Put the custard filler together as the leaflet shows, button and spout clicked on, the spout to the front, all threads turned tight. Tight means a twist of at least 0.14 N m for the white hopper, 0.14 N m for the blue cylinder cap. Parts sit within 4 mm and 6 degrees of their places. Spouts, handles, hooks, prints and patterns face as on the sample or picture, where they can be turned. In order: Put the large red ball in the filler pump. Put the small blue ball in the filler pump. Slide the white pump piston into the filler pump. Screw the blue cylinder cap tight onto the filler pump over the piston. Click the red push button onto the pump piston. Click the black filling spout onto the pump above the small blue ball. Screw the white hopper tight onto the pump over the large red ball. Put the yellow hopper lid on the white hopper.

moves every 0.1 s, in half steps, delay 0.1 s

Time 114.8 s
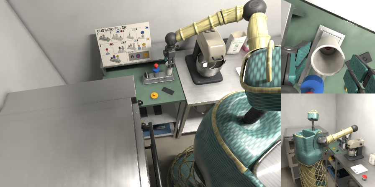C556 R538755500500600500523500403072e647649487

R472456463505446504500
R463486452508430505500
R459510445509424506500
R458522444510422505500
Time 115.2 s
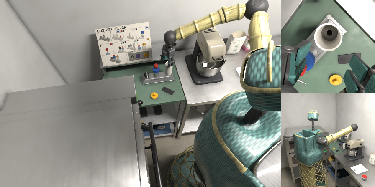C556 R532748492496600504560506421072e647645485

R458520444511420507500
R460522443512420504500e472516508
R460520443514420503500e469516507
R458520444517422504500e463510504
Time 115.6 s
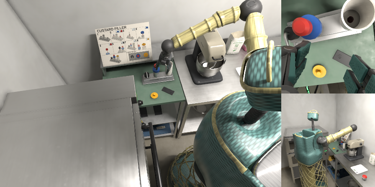C556 R523753479489599508594513470072e641648487

R458522444518422503500e459506502
R458522444519422500500e453506501
R460522443521422499500
R461526444521422499500
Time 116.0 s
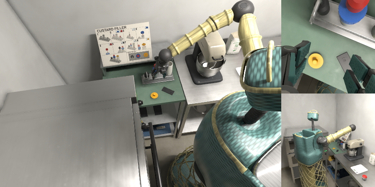C556 R514757467482597513594514530072e631649487

R461536444522424498500
R465556451522434498500
R470576460518444498500
R481588474511464498500
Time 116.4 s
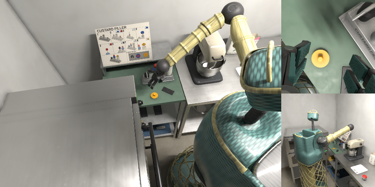C556 R506767456475595517565503576072e618651486

R491586489504484500500
R498566497503494501500
R502542499
R501520497
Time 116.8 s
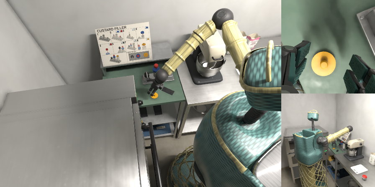C556 R504784454474595518555499584072e608660487

hold
hold
hold
R500514500500500500478
R498530501
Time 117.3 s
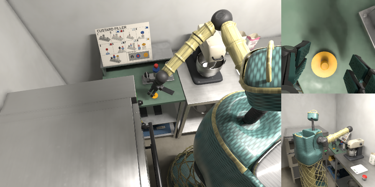C556 R504786453473595518555500584072e607661488

R498536501
R498532501e498532508
R500518500e501522506
R500506500e498506501
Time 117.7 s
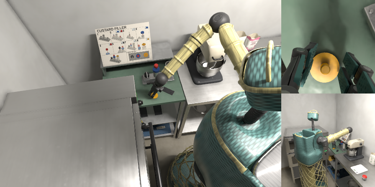C556 R504792453474595518555500584050e606667489

Re500498500
hold
R500500500500500500462
hold
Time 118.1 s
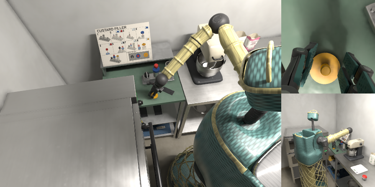C556 R504793453473595518555500584050e605668489

hold
hold
hold
hold
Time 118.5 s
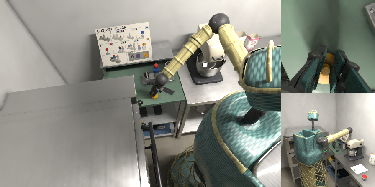C556 R504793454473595518555500584017e606668489

R500496500500500500494
R499482498
R499464498
R500438500
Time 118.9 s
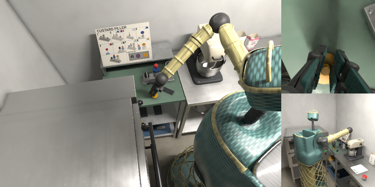C556 R504791454473595518555500584017e606667489

R501416502
R505406509500502500500
R511404521500506500500
R522414543499510498500
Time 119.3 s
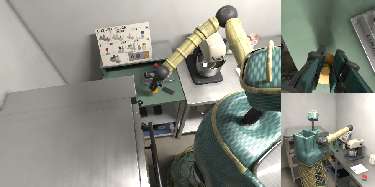C556 R505773455473595518556500583017e612655487

R532428560499512498500
R538442573497516499500
R542450580500518500500
R542456582500518500500
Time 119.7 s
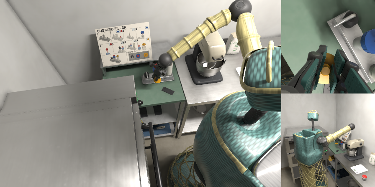C556 R512758469475595520564501577017e626646486

R542458582500518500500e568496500
R544460583502518499500
R547464584502518499500
R546472578502516499500
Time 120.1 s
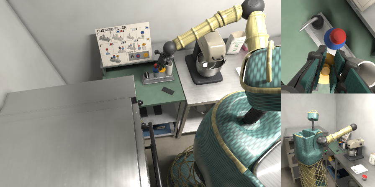C556 R522749487478595523574501568017e642645485

R544480567502514499500
R537494545
R529506524500504500500
R515506509
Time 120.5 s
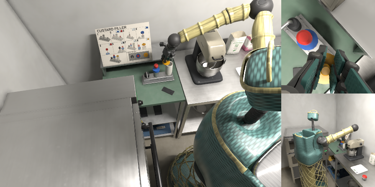C556 R531746500480595525579500561017e652645485

R504502502
hold
hold
R514502503500502500500
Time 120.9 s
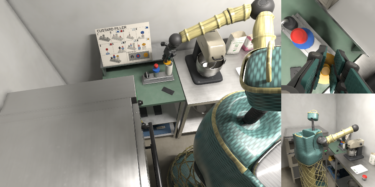C556 R532747501481595525579500561017e654646485

R527508509
R524516509501502502500
R512522504
R502522499
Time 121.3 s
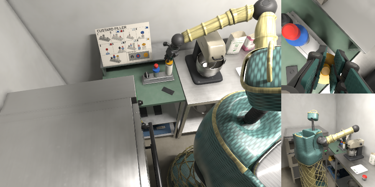C556 R536749503480595526580501560017e658647485

R499518498
R501516497
R502514499
R500508500
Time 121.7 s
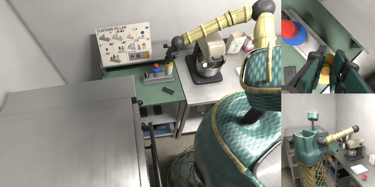C556 R536753502480595526580500560017e658649485

hold
hold
R500506500500500500533
hold
hold
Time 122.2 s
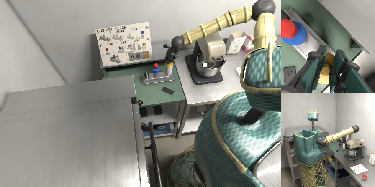C556 R536753502480595526580500560017e657649486

hold
hold
hold
hold
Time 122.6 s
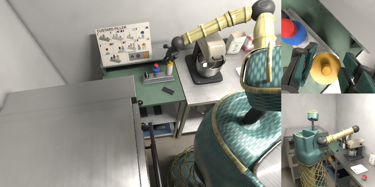C556 R537754502480595526580500560050e657649486

hold
R497488499
R499470498
R505448490e521484489
R515434479e533480484
R528432462
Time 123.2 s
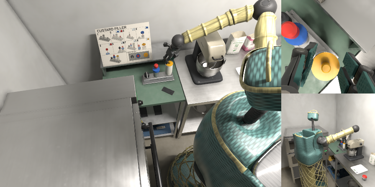C556 R537748502480595526580500560050e660647484

R537438449
R537446446
R535454450
R525466461
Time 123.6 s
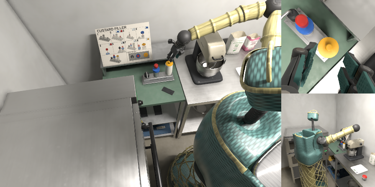C556 R544734492480594526580501560050e670641479

R516478476
R507490489
hold
hold
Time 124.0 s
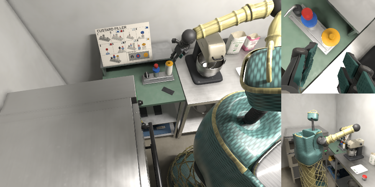C556 R548729486480594526580500560050e675639477

hold
hold
hold
hold
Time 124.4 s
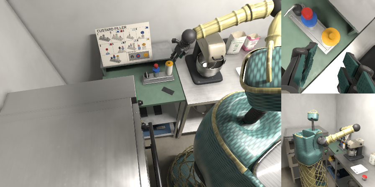C556 R548729486480595526580500560050e675639477

hold
hold
hold
hold
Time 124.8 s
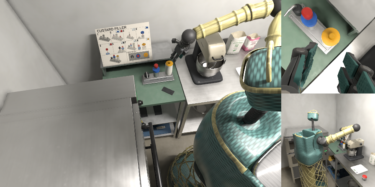C556 R548729486480595526580500560050e675639477

done
